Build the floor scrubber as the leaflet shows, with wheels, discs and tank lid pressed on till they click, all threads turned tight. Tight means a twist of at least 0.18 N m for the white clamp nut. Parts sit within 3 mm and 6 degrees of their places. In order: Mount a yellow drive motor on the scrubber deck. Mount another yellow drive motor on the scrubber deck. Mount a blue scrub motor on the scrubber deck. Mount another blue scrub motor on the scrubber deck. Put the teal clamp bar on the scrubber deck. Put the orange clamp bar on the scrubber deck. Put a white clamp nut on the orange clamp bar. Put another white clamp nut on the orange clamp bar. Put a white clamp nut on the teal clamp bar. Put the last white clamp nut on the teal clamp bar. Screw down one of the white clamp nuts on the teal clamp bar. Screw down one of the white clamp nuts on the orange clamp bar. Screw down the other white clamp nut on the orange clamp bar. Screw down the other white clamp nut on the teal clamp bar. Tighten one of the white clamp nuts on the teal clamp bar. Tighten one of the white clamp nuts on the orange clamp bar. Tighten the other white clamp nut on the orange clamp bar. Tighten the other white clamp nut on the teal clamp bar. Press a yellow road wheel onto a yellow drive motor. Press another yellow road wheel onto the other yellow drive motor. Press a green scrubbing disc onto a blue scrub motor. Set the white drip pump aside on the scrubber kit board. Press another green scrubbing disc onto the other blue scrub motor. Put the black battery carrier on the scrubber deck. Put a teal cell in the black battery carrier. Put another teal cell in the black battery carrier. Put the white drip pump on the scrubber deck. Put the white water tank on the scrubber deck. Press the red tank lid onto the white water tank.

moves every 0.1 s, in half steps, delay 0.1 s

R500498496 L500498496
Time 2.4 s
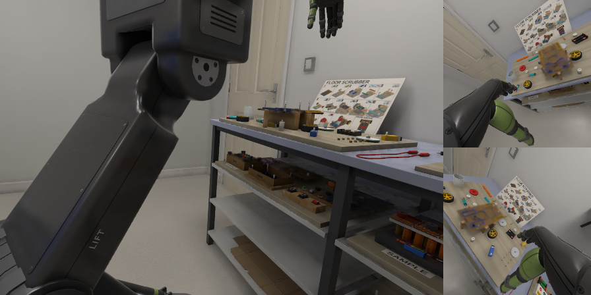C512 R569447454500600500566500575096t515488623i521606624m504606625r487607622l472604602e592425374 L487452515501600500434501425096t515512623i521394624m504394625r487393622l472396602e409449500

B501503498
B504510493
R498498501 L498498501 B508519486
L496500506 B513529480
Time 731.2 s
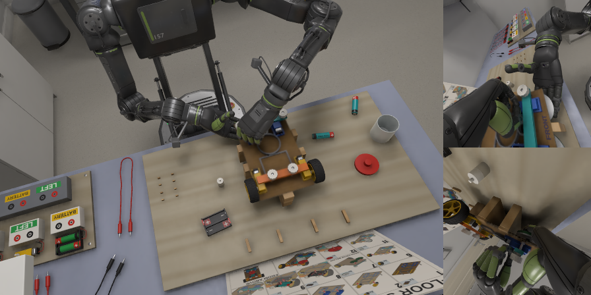C563 R498689366588458476543590498096t515474615i521620615m504620617r488621613l472617592e394726416 L502694360500600499582500558000t517461606i519449607m507456568r490459561l478460555e557662436

hold
R498494501 L497508502
R498492501 L497514502
R498488501 L498520504
R498488501 L500524503t501495498i501503499
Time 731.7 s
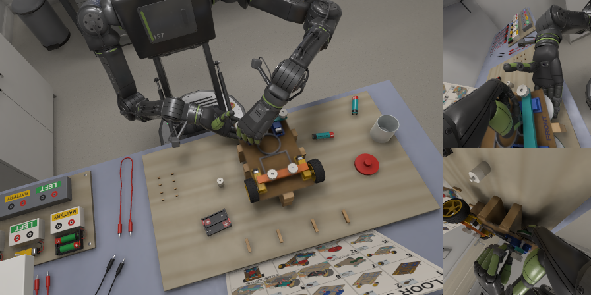C563 R498688366588458476542590498096t515474615i521620615m504620617r488621613l472617592e394725416 L502694360500600499582501558000t517461605i520450606m507456568r490459561l478460555e558663437

R497484500 L500528503t501491496i501506497m500500498r500500498l501500498
R497482500499502498500 L499532506t501491496i501507497m500500497r500499497e501504502
R500480500i500498501 L499534506t501491497m500500497l500499498
R500480500m500497501r500498501 Lm500500497r500499498l500499498
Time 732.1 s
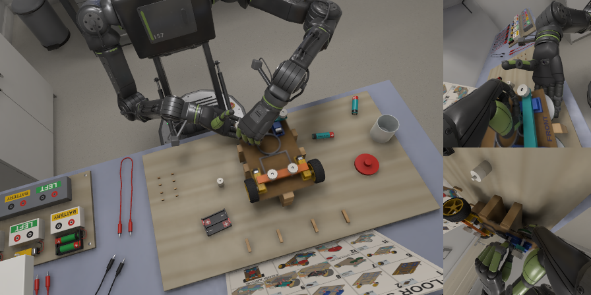C563 R498687366588458476542591498096t515474615i521622614m504623616r487622612l472618592e395725416 L502694360499600498582502558000t518461604i521450605m507456567r490459559l479460554e558663437

Ri499496502 L499536506m500499498r500499498
Ri499494503m500494502r500496502 Lm500499498l500499498
Ri499494504m500493503r500495503
Ri499493504m500492503r500494503l501498502
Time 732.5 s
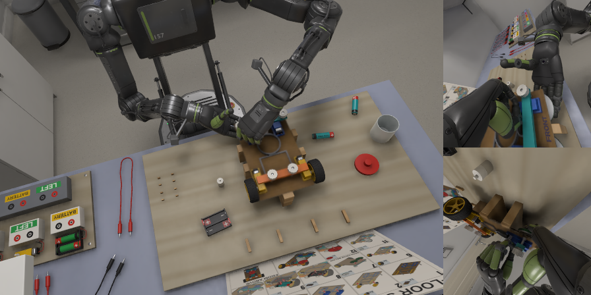C563 R498687366588458476542591497096t515473614i521623613m504624615r488624611l471618591e395725416 L502694360499600498582503558000t518461604i520450604m507456564r490457557l478458552e558662437

L501534504
R502496499i499492504m500491503r500493503 L501530504r499500499
R502506499i499492504l501498502 L501526504
R500516500i499493504m500491503 L499518506
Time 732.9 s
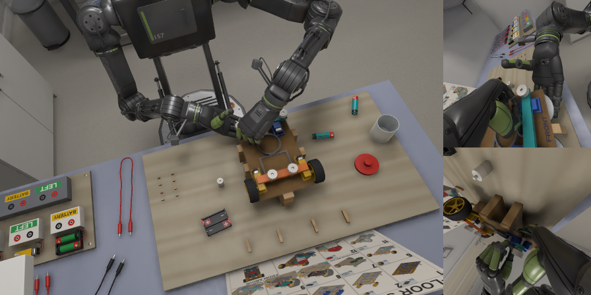C563 R498687366587458476543590497096t515473615i521621615m504622616r487622612l471617592e395726416 L502694360499600498582502558000t518461604i520450605m507455563r490457556l478458551e558662437

R499524498m500492503r500495502 L501512504
R499532498 L501506504
R497532500i500501500m500498501r500502499l500501499 L500502503i501508497
R498516501i501504498m500505499r500504499 L500500503
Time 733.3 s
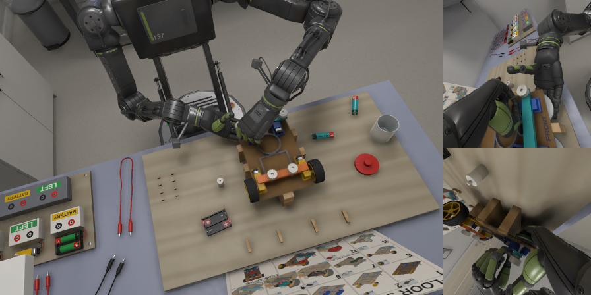C563 R498692366587457476543590497096t515474615i520615618m504614619r488616614l472616593e394727418 L502694360500600499582501558000t517460605i520449606m507455563r490457556l478458551e558662437

R498496501i501504498m500506498r500504499 L498500504t501491496i501508496
Ri500503498m500505498r500502499
L498500504
R498498501 L497498502
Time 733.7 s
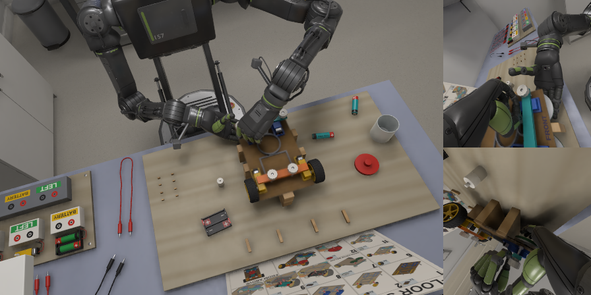C563 R498692366587458476543590497096t515474615i521619616m504620617r487621613l472617593e394727418 L502694360500600499582500558000t517460606i520450607m507455563r490457556l478458551e558662436

L498498501500500500500
Lt501492495
R497498502 Li501507495
Lt501493495
Lt501494496i501505496m500499499r500499499
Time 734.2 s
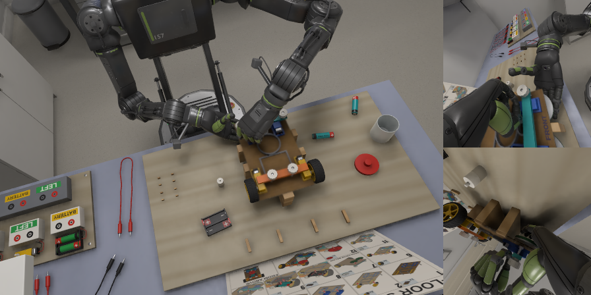C563 R498692366587458476543590497096t515474615i521620615m504620617r487621613l472617593e394727418 L502694360500600499582500558000t517460606i520450607m507455563r490457556l478458551e558662437

Lt501499498i501501499m500499498r500499498l500499498
L496500501t500501499i500499500m500500501r500500501l500501500
R497498500500498500500 Lt500501500m500501503r500501503l501501502
Lm500501504r500501504l501502504
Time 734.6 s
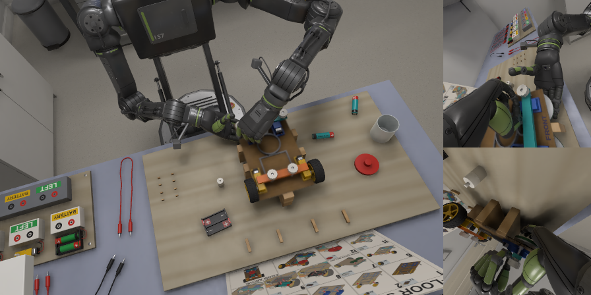C563 R498692366587458476543590497096t515474615i521620615m504620617r487621613l472617593e394727418 L502694360500600499582500558000t517461605i520449606m507455563r490457556l478458550e558662437

Lm500501504r500501503
Lr500501502l501501502
R497498502t500502501i500498502m500498502r500498502l500497503 L498498501t501496498i501502499m500500502r500501502
R476498507t500511507i500488508m500488508r500488508l500488509 L498496501t501492496i501505497m499500500r500500501
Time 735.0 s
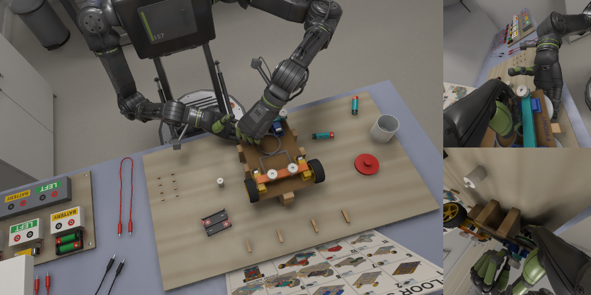C563 R498692366588458477543590497096t515474615i521620615m504620617r487621613l472616593e393727418 L502694360500600499582500558000t517462605i520449606m507456567r490459560l479460554e558662436

R444498515t500512507i500488508m500488508 L498490501t502491496i501507496m500500498r500499498l500499499
R422498518i500492504m500494503l500496503 L497484502499500498500m500500497l500499498
R416496520t500505503i500495503m500495502r500495502l500498502 L497482502m500500497r500499497
R418472519t500505502i500496501m500498500 L498482501t502492496i502507496m500499498r500499498l500499498
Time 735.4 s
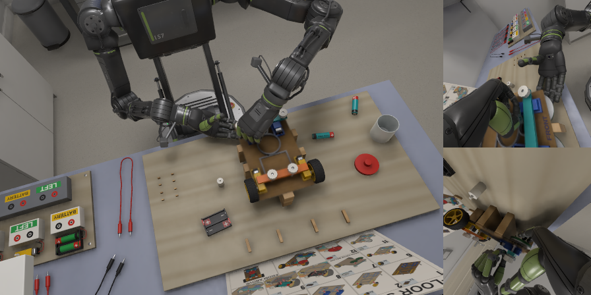C563 R486692368588458476542591497096t515485622i521607624m504609624r487609621l472607601e385728421 L502692360500600499582500558000t517460605i519450606m506456565r490458558l478459553e558661436

R428436519t500501500i500499500r500499501e473498500 L503482500i502508496m500499498r500499498
R444408518493496500500t500503501i500499501r500500501e499488474 L507482503i502507496
R461394518483492504500t500509503i500496502m500498501 L511482505t501497499i501502499m500499497r500499498l500499498
R485410518468484510500t500516504i500492503m500496501r500499500 L512482506t501499500i501500500m500500499r500500499l501500500
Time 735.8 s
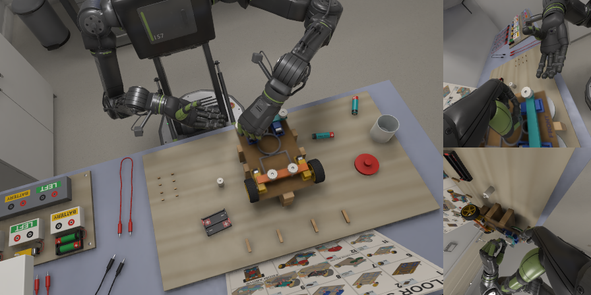C563 R472678373589458479542591495096t515489623i521605624m504607624r487608622l472603603e378728420 L503689361501600499582500558000t517460605i519450607m506455563r490457556l478458551e558660436

R511440519453476513500t500497499i501500500m500497501r500497500l499500500 L513484505t501500500m500501503r500501502l501501502
R525466519447472515500i500505498m500501500r500500499l500501499 L516486506m500501505r500502503l501502503
R530478518445472516500i500506498r500501500l500502499 L520486508r500501503l500501503
R529486516445474516500 L520486508m500500503r500501502
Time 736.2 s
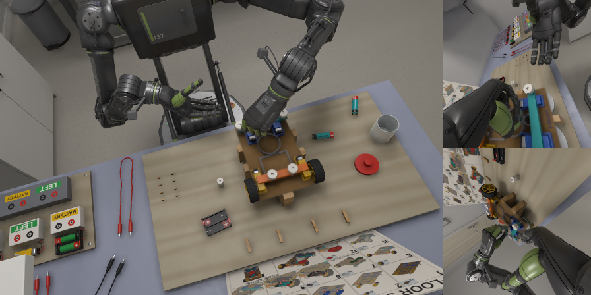C563 R475667378594467509534589470096t515490624i521604625m504605625r488606621l472601604e377719404 L507686361501600499582500558000t517461606i520449607m506456565r490458558l479459553e559659438

R528488515445472516500 L520488508
R524492513447472518500 L520490508t500499499r500500501l501500501
R520496511447472518500 L520490508
R516498508448472517500 L520490508
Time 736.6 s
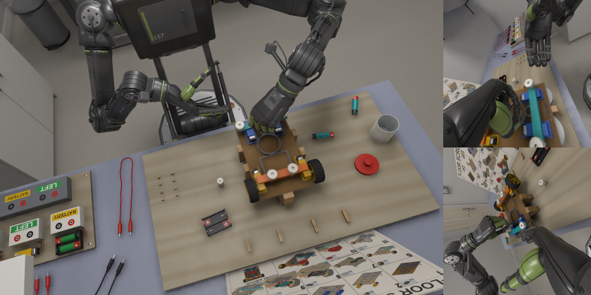C563 R481666382592490537532576443096t515488623i521606624m504606625r487607622l472604602e379709394 L512684363500600499582500558000t517461606i520449607m506456568r490458560l479459554e560658440

R512498506448472517500 L520492508t501498499
R508500501447472518500 L520492508
R504502499447470518500 L520492508t501498500
R501504494446470521500 L520490508
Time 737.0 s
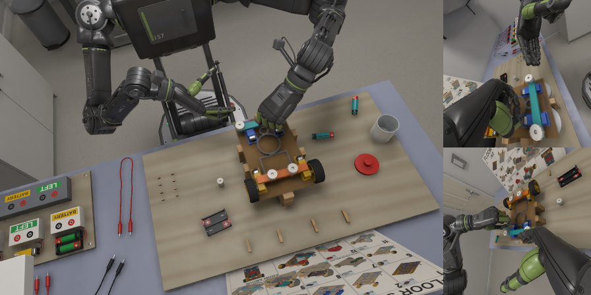C563 R484668383582520554537554424096t515488623i521606624m504606625r487607622l472604602e380699386 L517682364500600499582500558000t517461605i520449607m506456568r490458560l479459554e561658442

R498504490448470520500 L520490508
R493504483448470520500 L517492507i499502499
R488504479448470520500 L516492506
R482502474449470521500 L516492506
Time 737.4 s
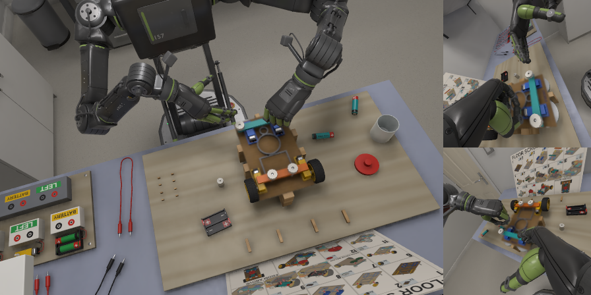C563 R483670380563554556549529418096t515488623i521606624m504606625r487607622l472604602e381688379 L522681365500600499582500558000t517461606i520449607m506456568r490458560l479459554e562658444

R478500469450470523500 L515492507
R475494464451468525500 L512494506
R471492459451468525500 L511494505
R464488452450468526500 L511494505e502492503
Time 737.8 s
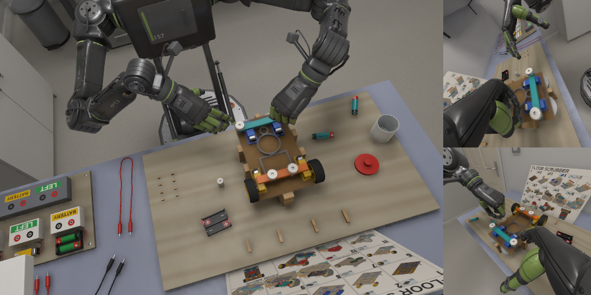C563 R478672372539582543564510424096t515488623i521606624m504606625r487607622l472604602e381677375 L525680366500600499582500558000t517461606i519449607m506456568r490458560l479459554e563657446

R456482448451468527500 L509494506
R451476444454468528500 L506494505
R447472442455470527500e477440494 L505494504
R453474450465474523500e476448497 L506494501
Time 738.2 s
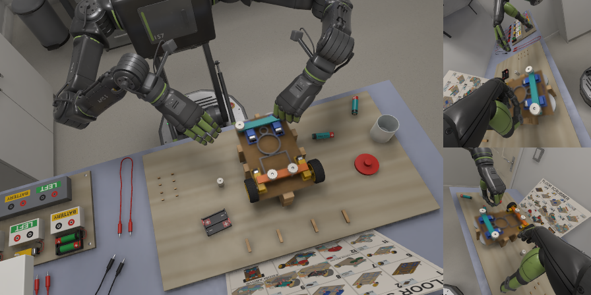C563 R467669359512598516580500439096t515488623i521606624m504606625r487607622l472604602e379666373 L527679367500600499582500558000t517461606i519449607m506456568r490458560l479459554e564656447

R465478464473482517500 L504494502
R479488481485490510500 L502496503
R491494494493496505500
hold
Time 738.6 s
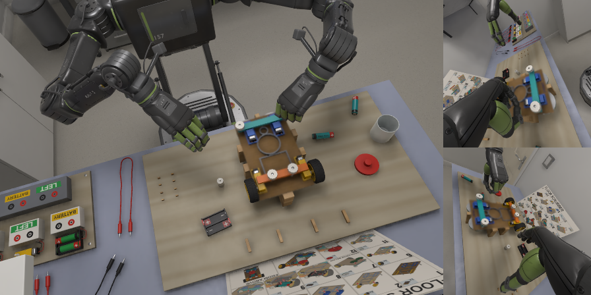C563 R461666352500600500586500449096t515488623i521606624m504606625r487607622l472604602e375657373 L529679367500600499582500558000t517461606i519449607m506456568r490458560l479459554e564656447

R498498501 Li500501499
Lt500499499
hold
L497498502
L494498502
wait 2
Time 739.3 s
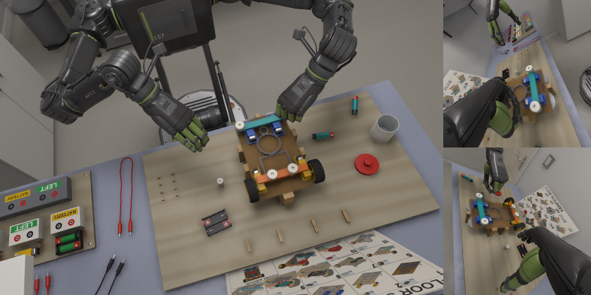C563 R461665352500600500586500449096t515488623i521606624m504606625r487607622l472604602e375657373 L529679367500600499582500558000t517461606i519449607m506456568r490458560l479459554e564656447

hold
Li500501501
Lt501503506i499494509m500501501
Lt500520516i496475518m500500502r500501502l500500501
Lt498539518i495455516m500500502r500500502l500500502
Lt497540511i498458506m500500505r500500502l500501504
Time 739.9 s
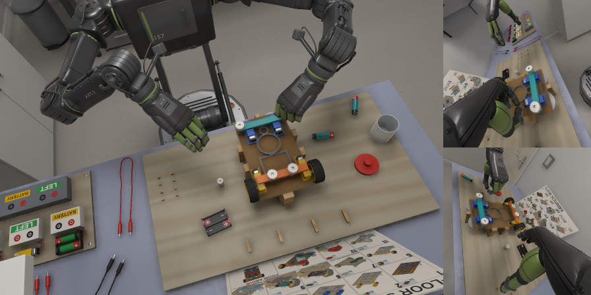C563 R461665352500600500586500449096t515488623i521606624m504606625r487607622l472604602e375657373 L528679367500600499582500558004t518467613i517440618m506456569r490459561l479459555e564656447

Lt499531502m500500505r500500502l500502503
Lt500515498i501488497l500501503
Lt500507498r500500502
Lr500500502
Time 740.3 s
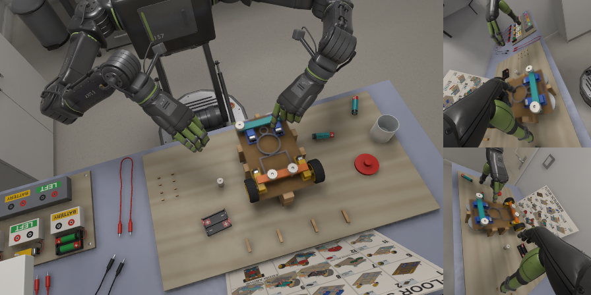C563 R461665352500600500586500449096t515488623i521606624m504606625r487607622l472604602e375657373 L528679367500600499582500558068t516510624i515397624m506456574r490459563l478461559e564656447

hold
R488496501 L491498494t500493501i500505501r500501501
R459492497 L468498471496504498500i500505502r500501501
R425488491 L442498445491508494500i500506501
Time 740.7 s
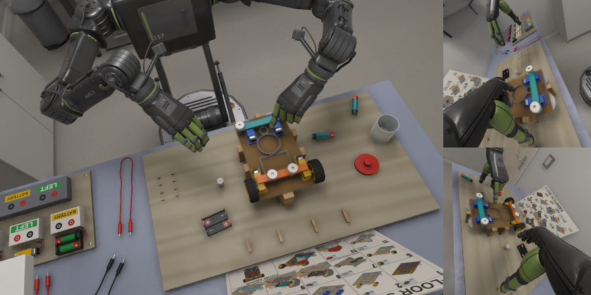C563 R460665352500600500586500449096t515488623i521606624m504606625r487607622l472604602e375657373 L528679367500600499582500558070t515510623i515395624m506456574r490459565l478461560e563656447

R400486487 L420498424487510492500
R394484489 L409498412486510490500e449492416
R414486492 L407500409486510490500e439488421
R442488494 L408500411484510492500e431486419
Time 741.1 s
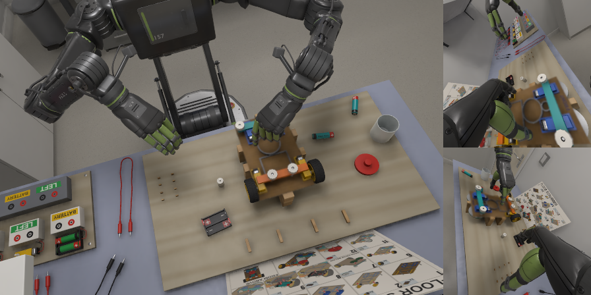C563 R441663349500600500586500449096t515488623i521606624m504606625r487607622l472604602e360659376 L513679351505599491586500552061t515505624i515402625m506456574r490460566l478461560e555656432

R474494498 L412500413485510493500
R494496502 L412500410483510493500
L411500411483510493500
L412502413484510492500
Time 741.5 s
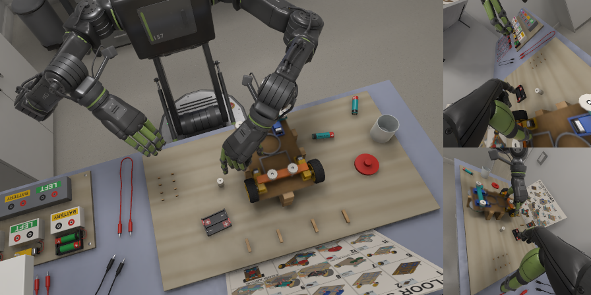C563 R434662348500600500586500449096t515488623i521606624m504606625r487607622l472604602e355659378 L493679331510598480589500545061t515505624i515402625m506456574r490460566l478461560e538653415

R500498503 L414508416484510492500
L425520425485508493500
L450544450489504495500
L474566474493502497500
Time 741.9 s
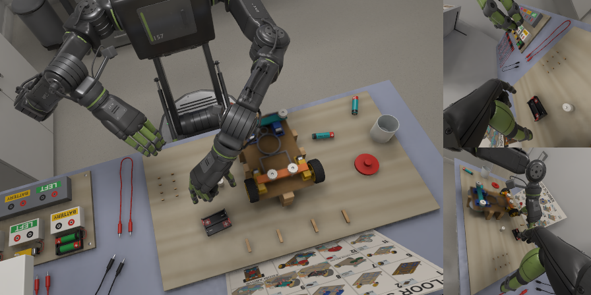C563 R433662348500600500586500449096t515488623i521606624m504606625r487607622l472604602e355659378 L474682313513594470592500538061t515505624i515402625m506456574r490460566l478461560e514652403

L493576490
L502574499e498538501
L502566503e502534503
L501550504e500528503
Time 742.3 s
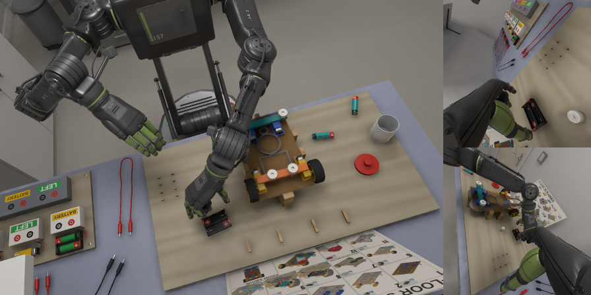C563 R434662348500600500586500449096t515488623i521606624m504606625r487607622l472604602e355658378 L471698308514593467593499538061t515505624i515402625m506456574r490460566l478461560e508659402

L501526504e498514501
hold
hold
hold
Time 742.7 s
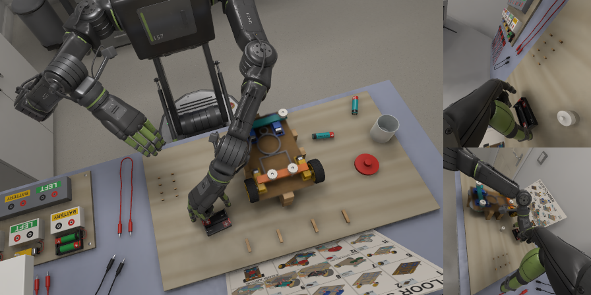C563 R433662348500600500586500449096t515488623i521606624m504606625r487607622l472604602e355659378 L471705308514593467593499538061t515505624i515402625m506456574r490460566l478461560e509663402

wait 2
R504498502 L503498505
R505498504
L503498505
hold
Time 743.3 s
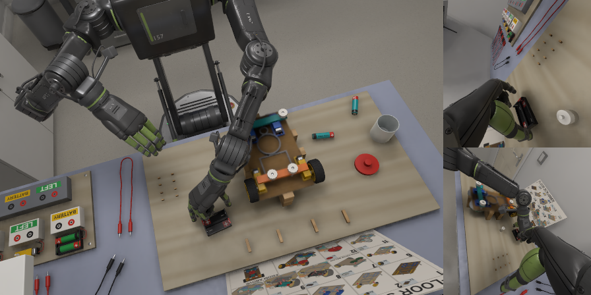C563 R434662348500600500586500449096t515488623i521606624m504606625r487607622l472604602e355659378 L471705309514593467593499538061t515505624i515402625m506456574r490460566l478461560e510663402

L502496503
hold
L503502500
L505510497
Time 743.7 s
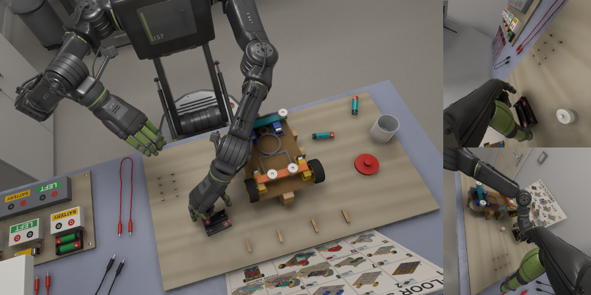C563 R434662348500600500586500449096t515488623i521606624m504606625r487607622l472604602e355659378 L471705308514593467593499538061t515505624i515402625m506456574r490460566l478461560e510663402

L507516495
L505516497
L505516497
L503514498
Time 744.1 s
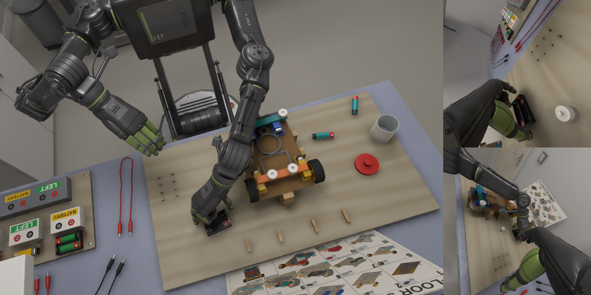C563 R434662348500600500586500449096t515488623i521606624m504606625r487607622l472604602e355659378 L472708307514593467593499538061t515505624i515402625m506456574r490460566l478461560e507664402

L504510499
hold
hold
Lt500498500i500502500
Lt500487500i500513500
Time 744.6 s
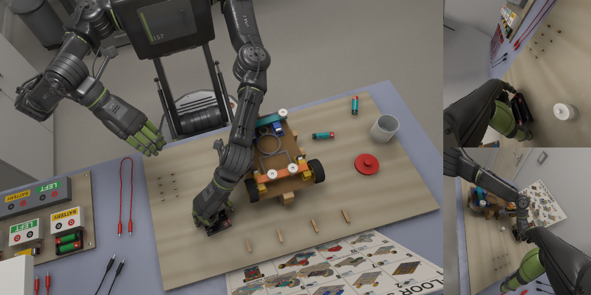C563 R434662348500600500586500449096t515488623i521606624m504606625r487607622l472604602e355659378 L473711306514593467593500538061t515505624i515402625m506456574r490460566l478461560e504664402

Lt500493501i500506501
Lt500495500i500505500
Lt500497500i500503500
Lt500490500i500511500m500500498r500500498l501500499
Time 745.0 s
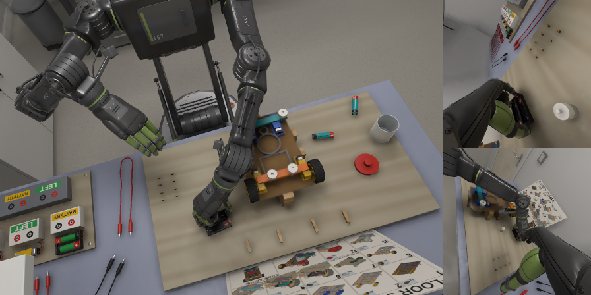C563 R434662348500600500586500449096t515488623i521606624m504606625r487607622l472604602e355659378 L473710306514593467593499538049t515497624i515410626m506456574r490460566l478461560e504664402

Lt500483500i500516500m500500497r500500497l501500497
Lt501481500i501518500m500500497
Lt501481499i502518499m500500497r500500497l501500497
Li502519499m500500497r500500497
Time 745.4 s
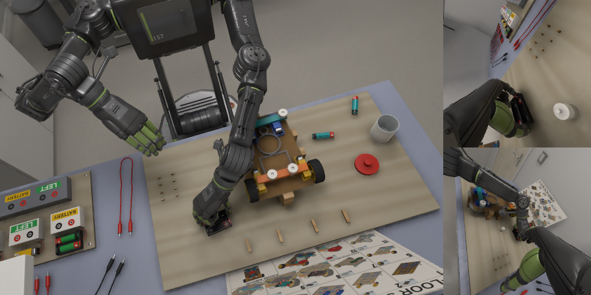C563 R434662348500600500586500449096t515488623i521606624m504606625r487607622l472604602e355659378 L473710306514593467593499538046t515495625i515411626m506456571r490460563l479461557e504664402

Li501519499m500500497l500500498
Lm500500497r500500497l500500498
hold
Lm500500497r499499497l500499498
L500476503
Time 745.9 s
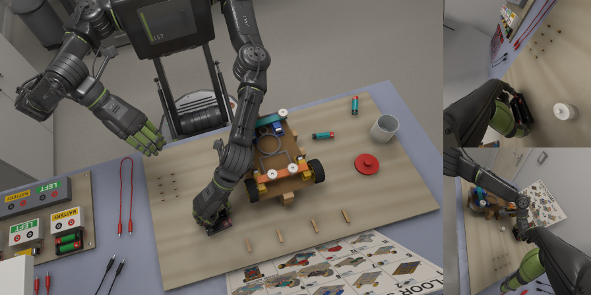C563 R434662348500600500586500449096t515488623i521606624m504606625r487607622l472604602e355659378 L473710306514593467593499538046t515495624i515412625m506456567r491460559l479461554e504664402

L500442503m500500497l500499498
L501408504e499446496
Re499498498 L502386503t500481499m500499498r500499499l500499499e490428497
L509376509e489424498
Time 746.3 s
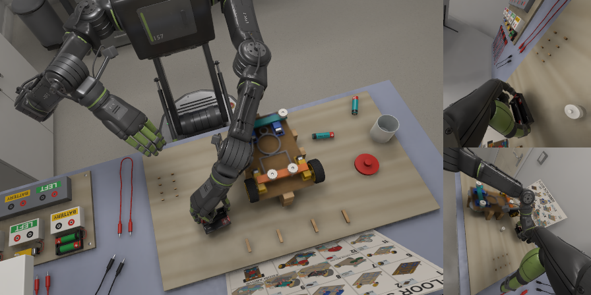C563 R434662348500600500586500449096t515488623i521606624m504606625r487607622l472604602e355658378 L473700306514593467593499538046t516495624i515412625m506456564r490459557l479459552e505658401

L515378518
L536404533503504500500r500498499
L558446552504506499500
L577472564504506499500
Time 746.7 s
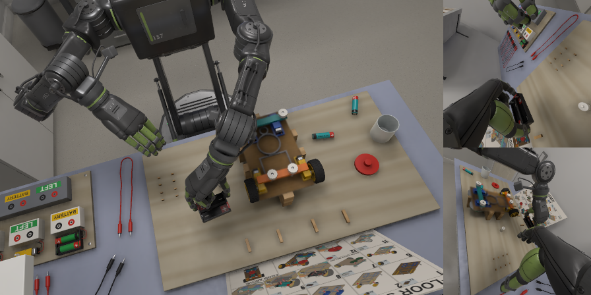C563 R434662348500600500586500449096t515488623i521606624m504606625r487607622l472604602e355658378 L476675309514594467593499536047t515495624i515412625m506455563r490458556l478459551e508645402

R504498502500500500500 L586484574504506499500
L592490582504508499500
L594494585506508498500
L593498584506508498500
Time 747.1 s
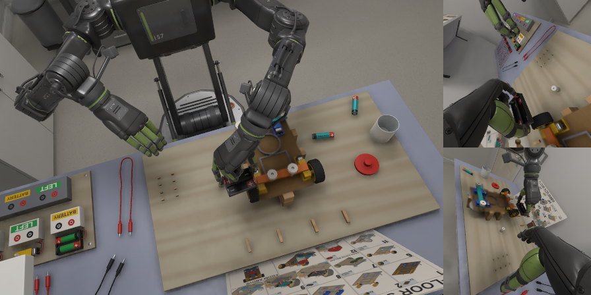C563 R434662348500600500586500449096t515488623i521606624m504606625r487607622l472604602e355658378 L494671324513594469595497532047t515495624i515412625m506455563r490457556l478459551e532646412

L590506579506508498500e571512560
L580520568507508500500e557518553
L555544547e540526540
L527562525503502500500
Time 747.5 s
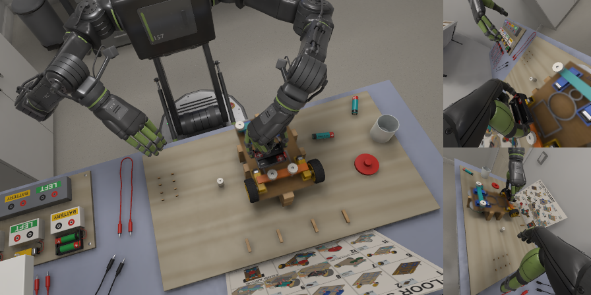C563 R434662348500600500586500449096t515488623i521606624m504606625r487607622l472604602e355659378 L513673340513595472596495526047t515495624i515412625m506455563r490457556l478459551e548650425

R498498501 L511566512502502499500
L501552504
L500528503
hold
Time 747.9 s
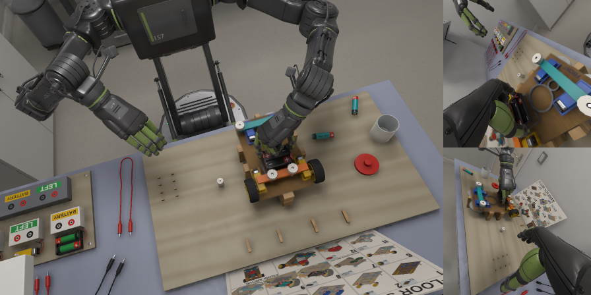C563 R434662348500600500586500449096t515488623i521606624m504606625r487607622l472604602e355658378 L517686343513595473597494525047t515495624i515412625m506455563r490457556l478459551e552656429

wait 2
L498498501
hold
L497500500
hold
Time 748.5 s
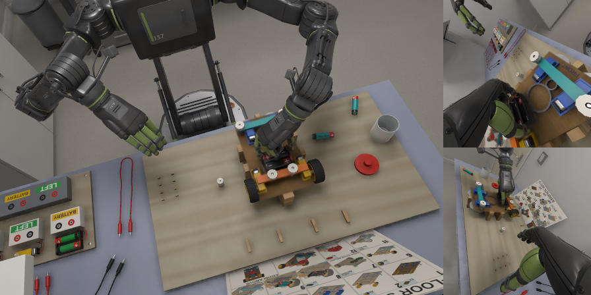C563 R434662348500600500586500449096t515488623i521606624m504606625r487607622l472604602e355658378 L517687343513595473597494525047t515495624i515412625m506455563r490457556l478459551e552657429

hold
L498498501
L498500501497498500500
L499504498496498498500
L500506500496498498500
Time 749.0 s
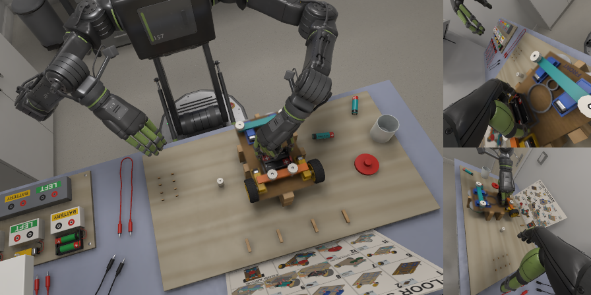C563 R434662348500600500586500449096t515488623i521606624m504606625r487607622l472604602e355658378 L517688343513595472597494525047t515495624i515412625m506455563r490457556l478459551e552657429

L498508501496498498500
L498508501
L496504498
L495500496498500501500
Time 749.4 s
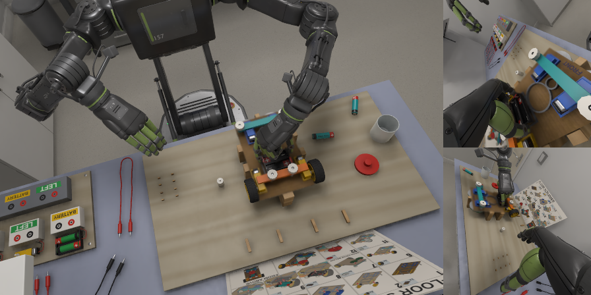C563 R434662348500600500586500449096t515488623i521606624m504606625r487607622l472604602e355658378 L517690342515594470596494527047t515495624i515412625m506455563r490457556l478459551e553658430

L497500500494500502500
L501502504491500504500
L501504504489500505500t502481499i501518499
L501506504491500504500
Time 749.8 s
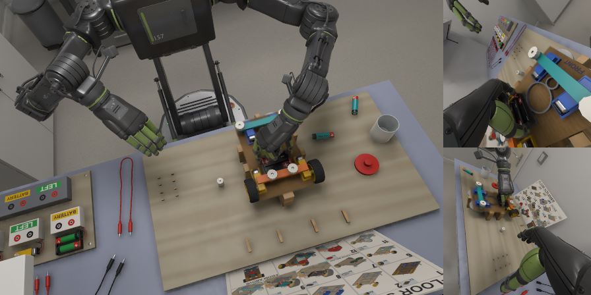C563 R434662348500600500586500449096t515488623i521606624m504606625r487607622l472604602e355658378 L517690342513593467596496527047t515495624i515412625m506455563r490457556l478459551e554660431

L499504506
L501502504
L500500503
hold
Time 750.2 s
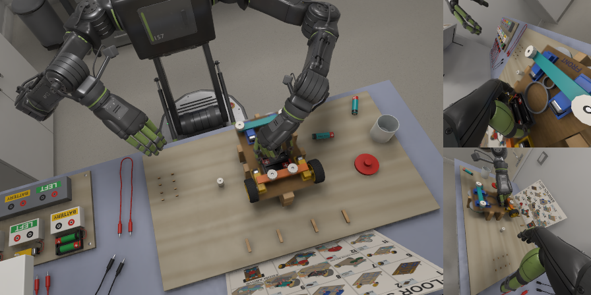C563 R434662348500600500586500449096t515488623i521606624m504606625r487607622l472604602e355658378 L517692342511592463596499527047t515495624i515412625m506455563r490457556l478459551e555661433

hold
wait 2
L501498504
hold
hold
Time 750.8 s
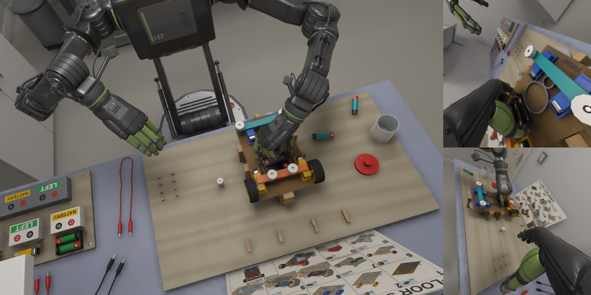C563 R434662348500600500586500449096t515488623i521606624m504606625r487607622l472604602e355658378 L517692342511592463596499527047t515495624i515412625m506455563r490457556l478459551e556661433

Lt502484500i501516500
Lt501493500i501506500
L500496503t500501500i500499500
L498494504t500503500i500497500
